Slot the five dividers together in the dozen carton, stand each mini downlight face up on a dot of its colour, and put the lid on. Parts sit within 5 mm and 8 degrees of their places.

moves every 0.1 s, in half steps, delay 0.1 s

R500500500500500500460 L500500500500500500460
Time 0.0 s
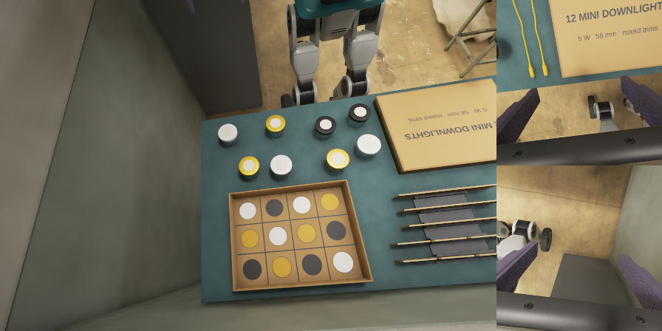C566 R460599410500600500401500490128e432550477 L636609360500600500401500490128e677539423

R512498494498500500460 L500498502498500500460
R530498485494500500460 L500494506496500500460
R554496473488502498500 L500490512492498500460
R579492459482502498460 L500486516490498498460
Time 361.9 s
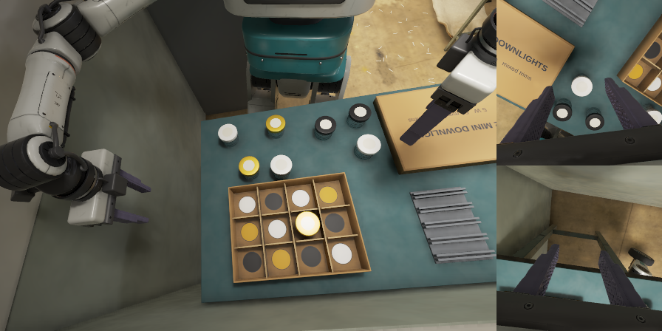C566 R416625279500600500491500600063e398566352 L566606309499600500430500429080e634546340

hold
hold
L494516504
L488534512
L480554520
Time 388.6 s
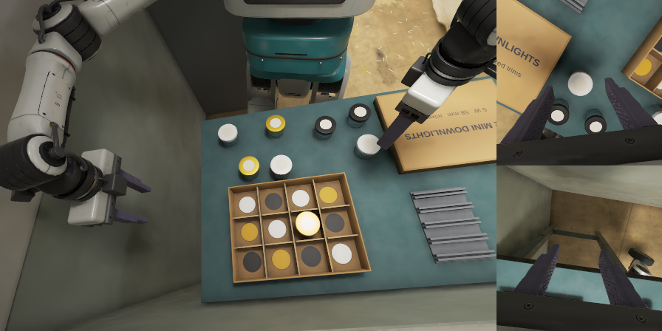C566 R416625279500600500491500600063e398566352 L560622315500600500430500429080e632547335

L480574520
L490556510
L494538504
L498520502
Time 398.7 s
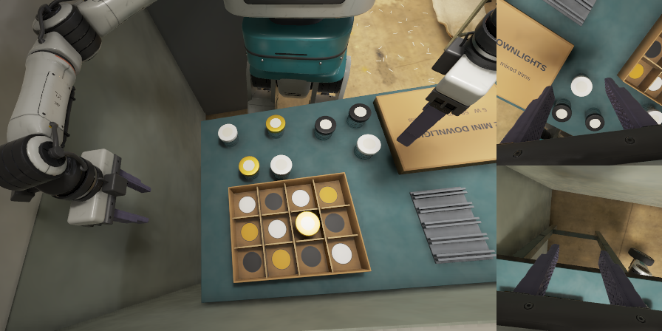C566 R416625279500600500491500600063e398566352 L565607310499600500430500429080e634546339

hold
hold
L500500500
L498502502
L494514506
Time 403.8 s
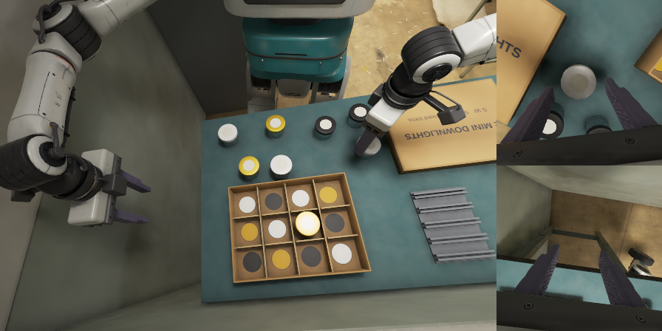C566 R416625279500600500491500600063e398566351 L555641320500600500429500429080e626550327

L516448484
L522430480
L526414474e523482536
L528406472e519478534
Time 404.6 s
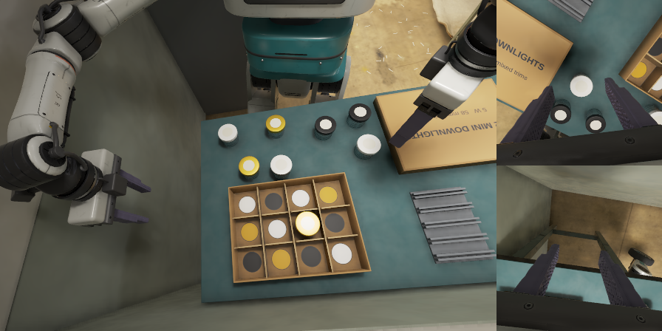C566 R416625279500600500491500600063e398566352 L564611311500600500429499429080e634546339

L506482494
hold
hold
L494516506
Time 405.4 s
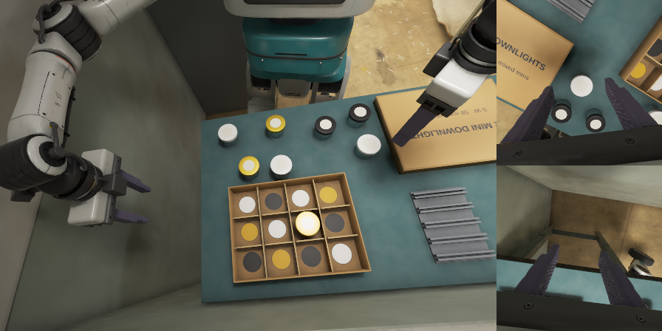C566 R416625279500600500491500600063e398566352 L563613312500600500429500429080e633546338

L469592533e481508468
L472586526e477514464
L480574518e479518468
L488556512e488516478
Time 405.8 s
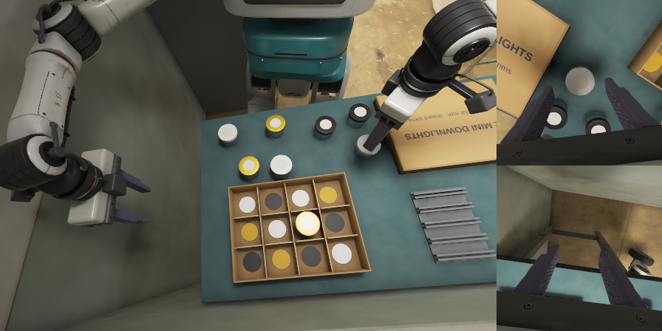C566 R416625279500600500491500600063e398566351 L556632318501600500429500429080e628548331

L496538506e494518488
L500520502e502514496
hold
hold
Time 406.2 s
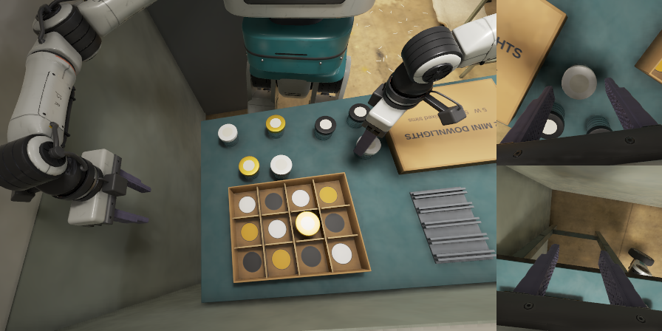C566 R416625279500600500491500600063e398566352 L555641320500600500429500429080e626551327

hold
L504484494
L510466490
L516446484
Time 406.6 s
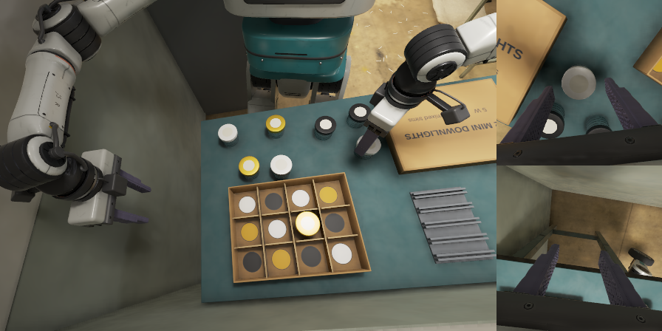C566 R416625279500600500491500600063e398566352 L556638319500600500429500429080e627551328

L522430478
L526416474
L530406471
L528412474e512482526
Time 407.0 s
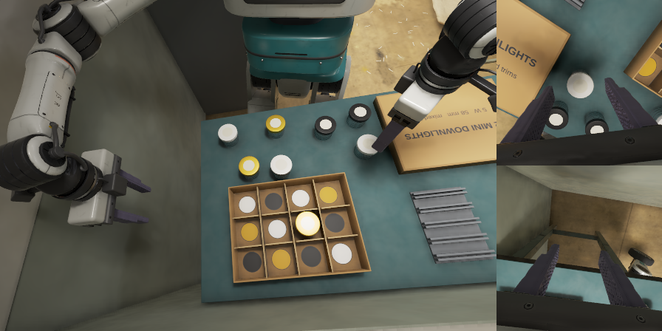C566 R416625279500600500491500600063e398566352 L561622314500600499429499429080e632549335

L524426478e506482518
L518444484e502488510
L512464488e502492506
L506482494
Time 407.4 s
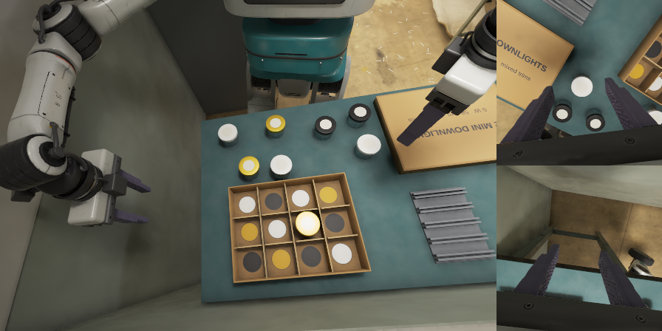C566 R416625279500600500491500600063e398566352 L565607310500600500429500429080e634546339

hold
hold
hold
L494516504
L486532512
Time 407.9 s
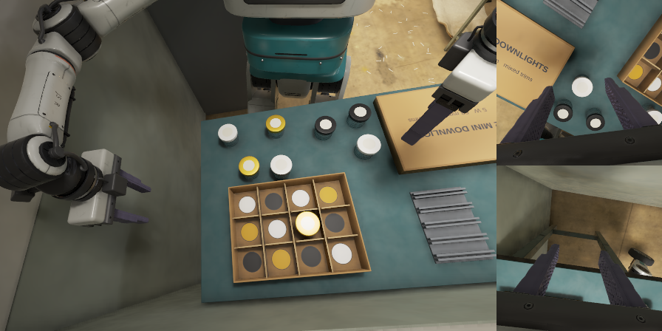C566 R416625279500600500491500600063e398566352 L566606309500600500429500429080e634546340

L478554520
L472570526
L469584531
L467592533500498502500e477508468
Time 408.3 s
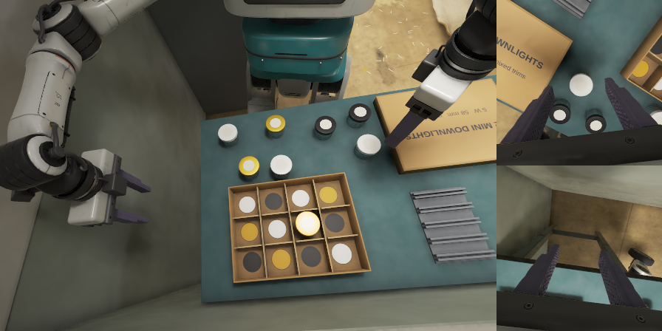C566 R416625279500600500491500600063e398566351 L561617313501600500429500429080e633547336

L472586526e475508468
L480574518
L488556512
L496538506
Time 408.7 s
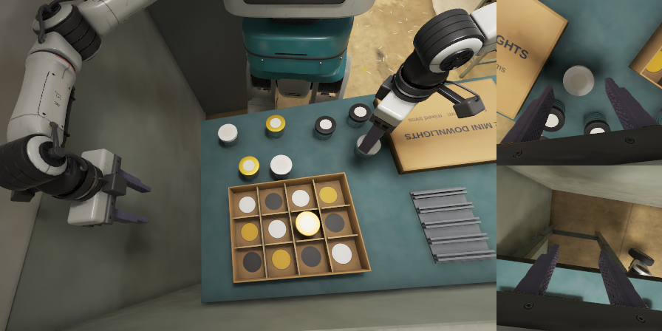C566 R416625279500600500491500600063e398566351 L555635319500600500430500429080e627549329

L498518502
L500506500
hold
hold
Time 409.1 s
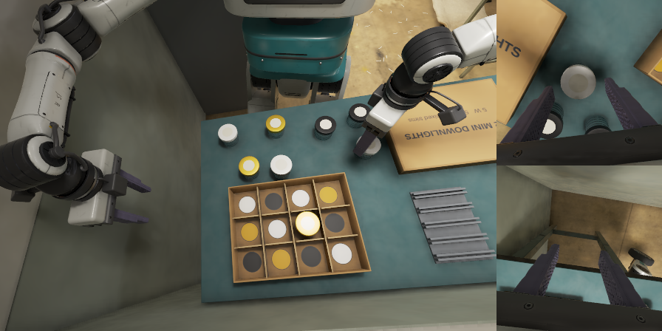C566 R416625279500600500491500600063e398566351 L555641320500600500430500429080e626551327

L504484494
L510466490
L516446484
L522430480
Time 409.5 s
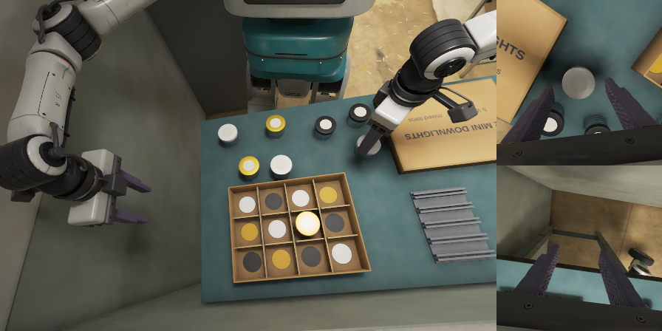C566 R416625279500600500491500600063e398566352 L556636318500600500430499429080e628551329

L528414474e521480536
L530406471
L526412474
L524426478
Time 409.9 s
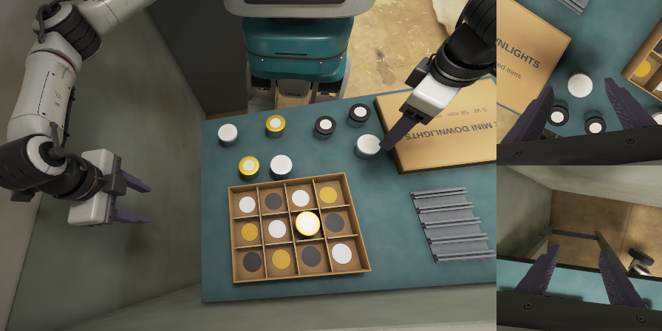C566 R416625279500600500491500600063e398566352 L562617313499600499430499429080e633548337

L518446482
L512464488
L506482494
hold
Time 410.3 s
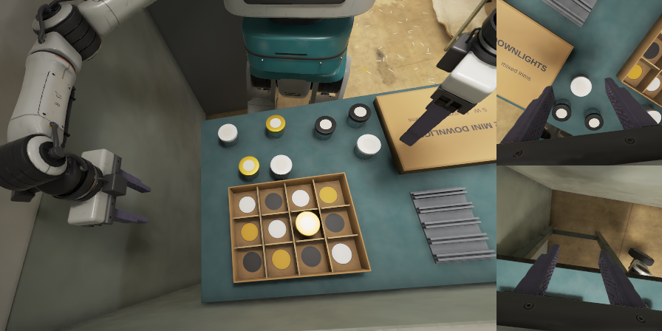C566 R416625279500600500491500600063e398566352 L565606309499600500430499429080e634546339

L500500500
hold
L498502500
L494516506
L488532512
L480552520e492500490
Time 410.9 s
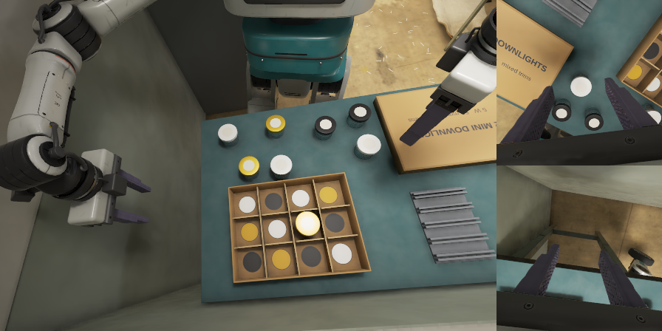C566 R416625279500600500491500600063e398566352 L565607310500600500430500429080e634546339

L472570526
L469584531
L469592533
L474586526500502500500
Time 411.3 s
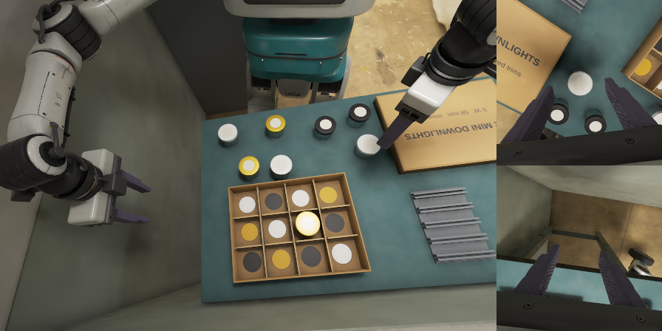C566 R416625279500600500491500600063e398566352 L559622315500600500430500429080e632547335

L480574520e477510468
L488556512e484508478
L494538506
L498520500
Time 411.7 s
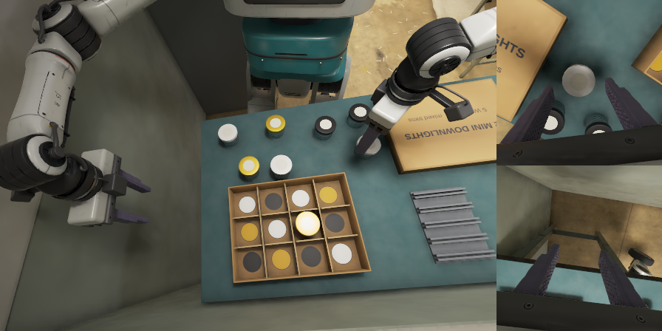C566 R416625279500600500491500600063e398566351 L555638320501600500429500429080e626550328

L500506500
hold
hold
hold
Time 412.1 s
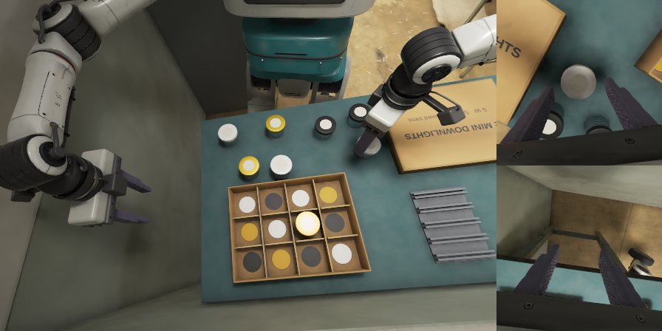C566 R416625279500600500491500600063e398566351 L555641320500600500429500429080e626551327

hold
L504486494
L510468490
L518446484
L522430478
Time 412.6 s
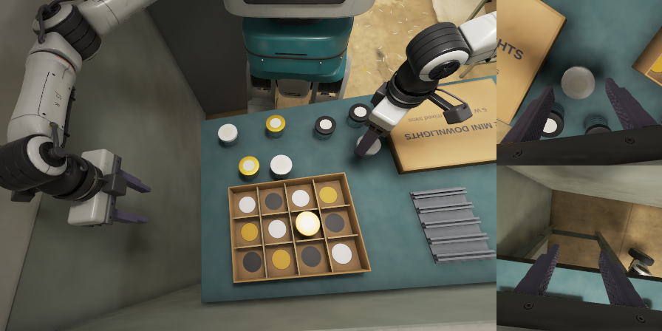C566 R416625279500600500491500600063e398566352 L556637319500600500429500429080e628550329

L526414474
L530406471e519482534
L528412474e510480526
L524424478e504484516
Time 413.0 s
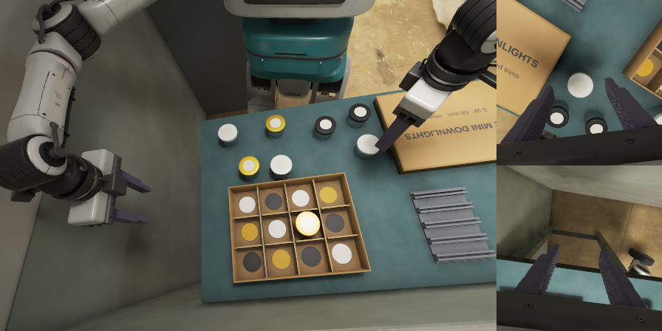C566 R416625279500600500491500600063e398566352 L561619313500600500429499429080e633548337

L518444484
L512464488
L506484494
hold
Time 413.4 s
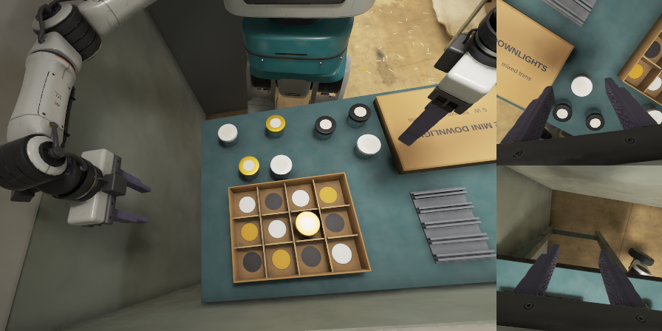C566 R416625279500600500491500600063e398566352 L565606310500600500429500429080e634545339

hold
L494514504
L486532512
L478554520
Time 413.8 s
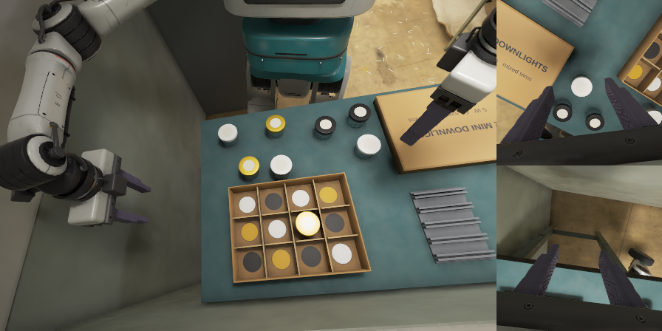C566 R416625279500600500491500600063e398566352 L565607310500600500429500429080e634545339

L472572526
L471586531e484508474
L469592533e477506468
L472586528e477510466
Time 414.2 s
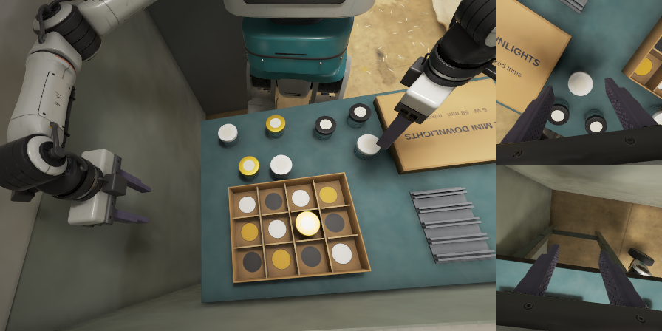C566 R416625279500600500491500600063e398566352 L559622315501600500429500429080e631547335

L480574520e479516470
L490556510500498502500e486516480
L496538504
L498518502
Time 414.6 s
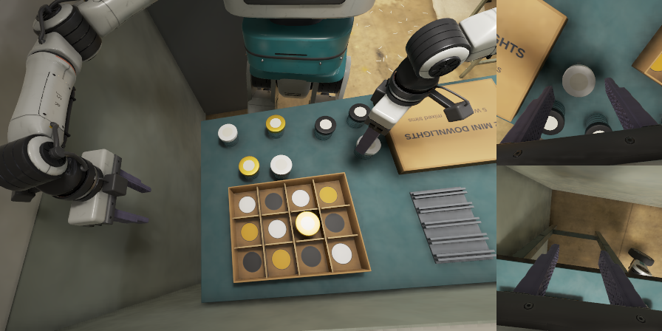C566 R416625279500600500491500600063e398566351 L555638320500600500430500429080e626550328

L498506500
L500500500
hold
hold
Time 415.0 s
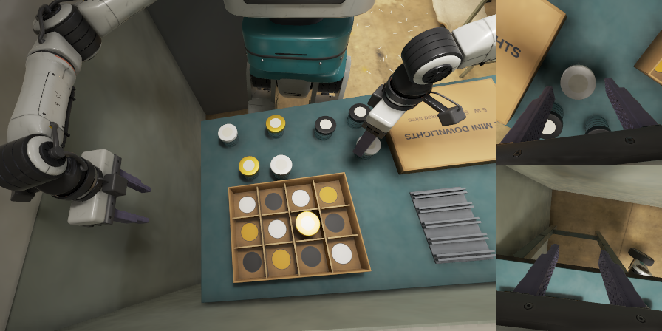C566 R416625279500600500491500600063e398566352 L555641320500600500430500429080e626551327

hold
L504484496
L510468490
L516448484
L522430478
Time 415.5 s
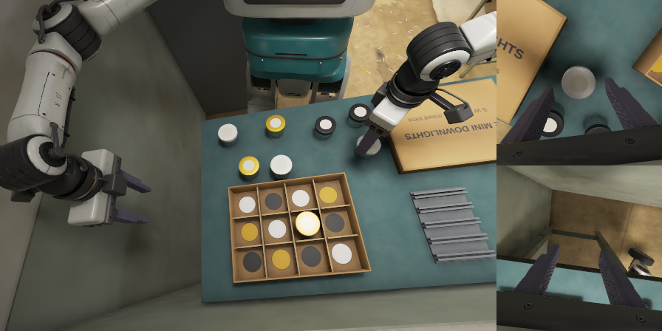C566 R416625279500600500491500600063e398566352 L556637319500600500430500429080e628550329

L528414474
L530406471e519482534
L528412474e510480526
L524424478
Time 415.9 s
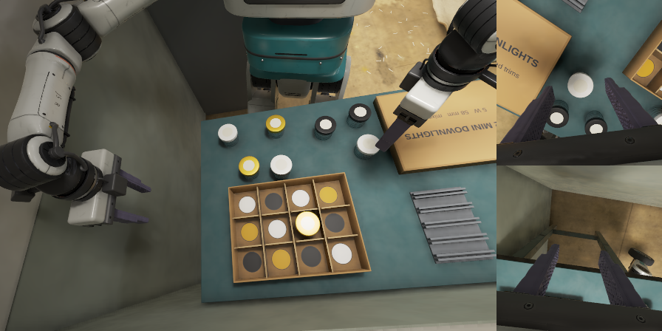C566 R416625279500600500491500600063e398566352 L561619313499600500430499429080e633548337

L516444482
L512464488
L506482494
hold
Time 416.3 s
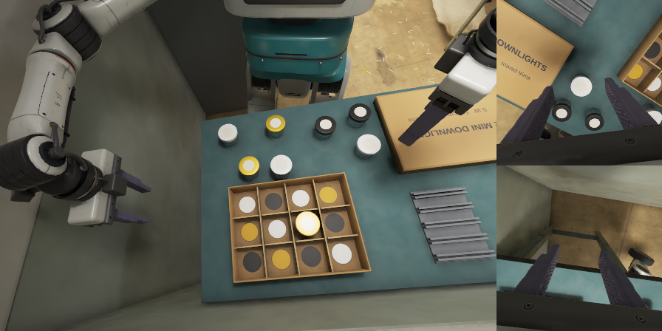C566 R416625279500600500491500600063e398566352 L565606310500600500430500429080e634545340

hold
hold
L494516506
L488534512
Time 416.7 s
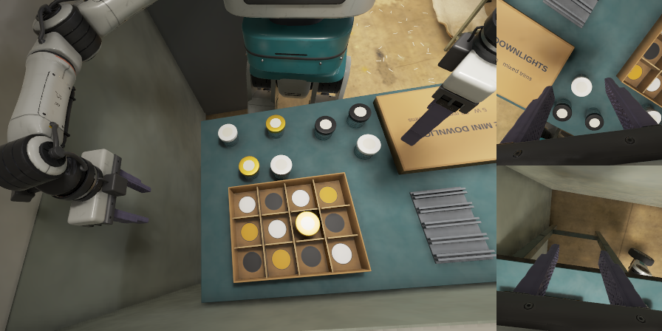C566 R416625279500600500491500600063e398566352 L565606309500600500430500429080e634545340

L480554520
L472570526e486502480
L469584531e480504472
L469592533e477512466
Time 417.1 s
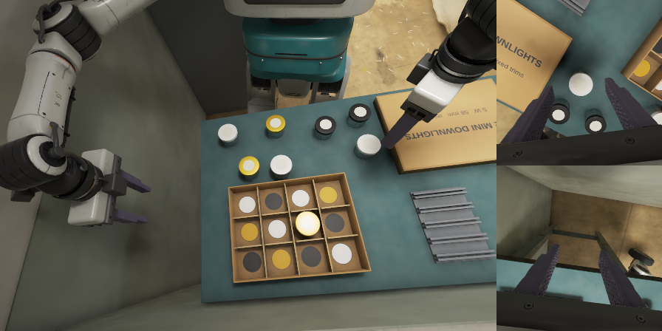C566 R416625279500600500491500600063e398566351 L560619314500600500430500429080e632546337

L474586526e475514466
L480574520
L488556512
L494538506
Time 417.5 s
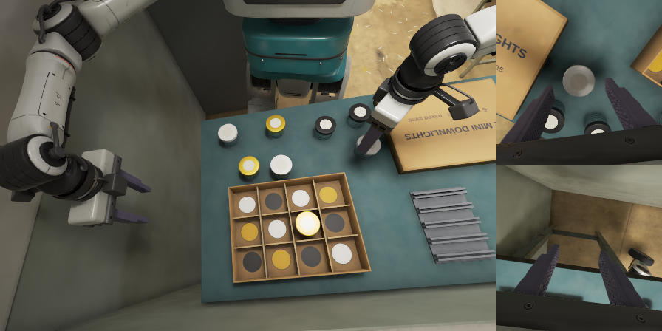C566 R416625279500600500491500600063e398566351 L555637320500600500430500429080e627549329

L498520500500502500500
hold
L500500500
hold
L502496500
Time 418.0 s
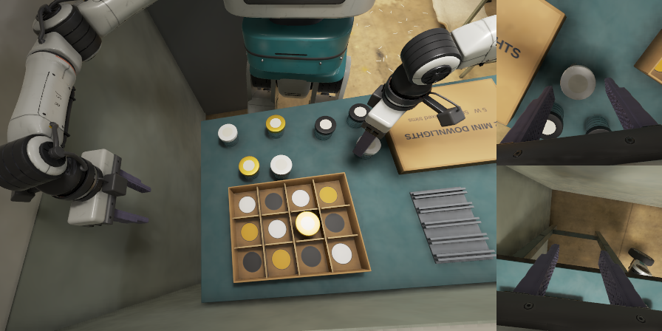C566 R416625279500600500491500600063e398566351 L555641320500600500429500429080e626551327

L506484496
L510468490
L516448484
L522430478
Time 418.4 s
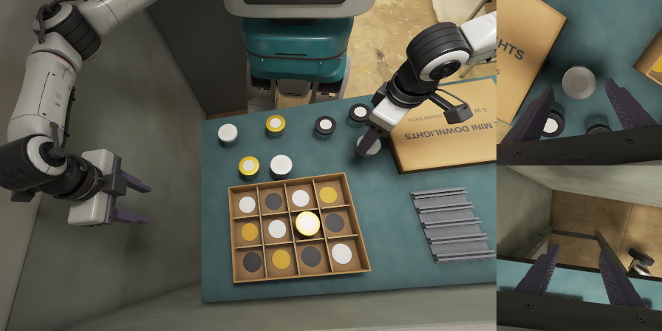C566 R416625279500600500491500600063e398566352 L556637319500600500429500429080e628550329

L526414474e523482536
L528406472e521480534
L528412474e512484526
L524426476e508486518
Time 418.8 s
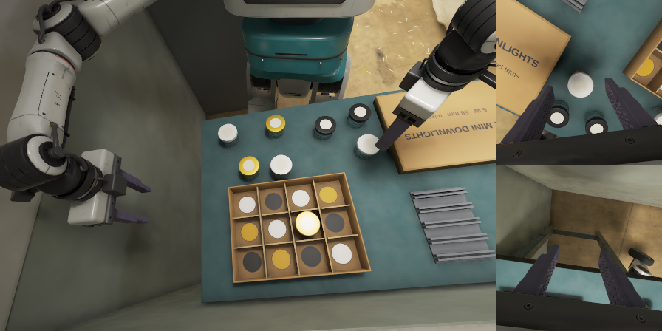C566 R416625279500600500491500600063e398566351 L561619313500600500429500429080e633547337

L516446482
L512464488
L506482494
L502494498
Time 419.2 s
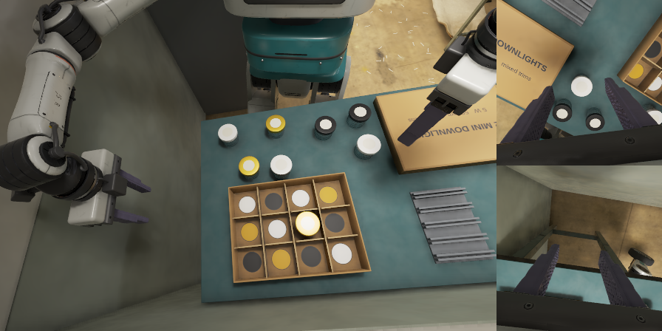C566 R416625279500600500491500600063e398566352 L565607310500600500429500429080e634545340

hold
hold
L494516506
L488534512
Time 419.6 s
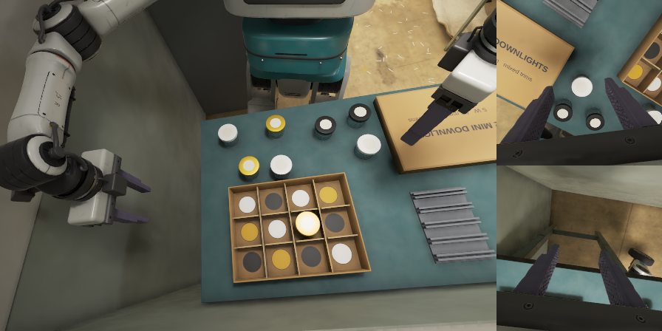C566 R416625279500600500491500600063e398566352 L565606309500600500429500429080e634545339

L480554520
L472570526
L469584531e484506474
L469592533500498502500e479506470
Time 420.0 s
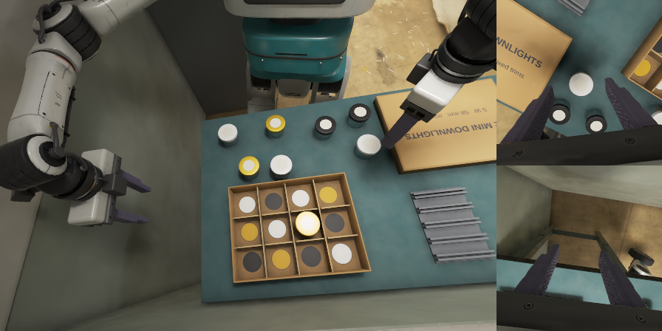C566 R416625279500600500491500600063e398566351 L560619314501600500429500429080e632546336

L474586526
L480574520
L488556512
L494538506
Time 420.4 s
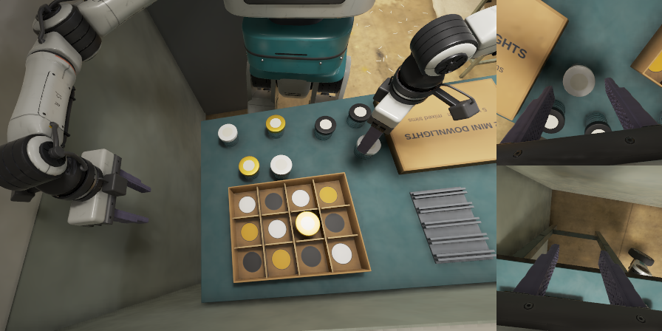C566 R416625279500600500491500600063e398566351 L555637320500600500430500429080e627549329

L498520500
hold
hold
hold
L506484496
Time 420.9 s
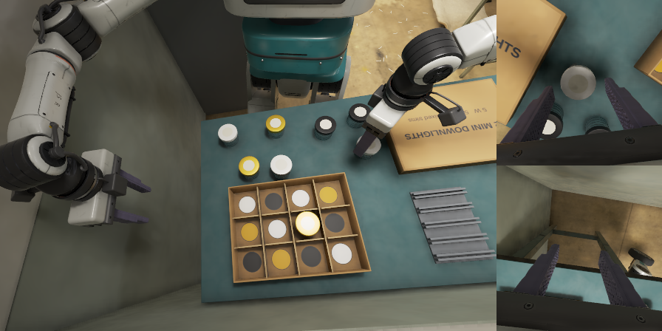C566 R416625279500600500491500600063e398566351 L555641320500600500430500429080e626551327

L512466490
L516446484
L522430480
L526414474
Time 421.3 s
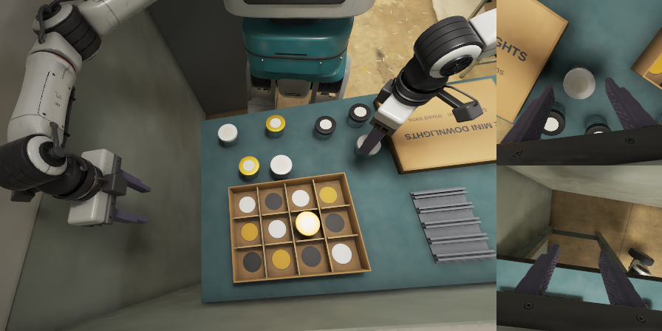C566 R416625279500600500491500600063e398566352 L557634318500600500430500429080e629550331

L530406471
L528412474
L524424476
L516444482
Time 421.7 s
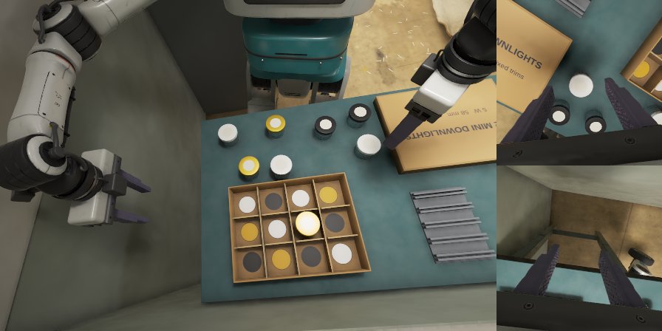C566 R416625279500600500491500600063e398566352 L563615312499600500430499429080e634548338

L510464488
L506484494
hold
L500500500
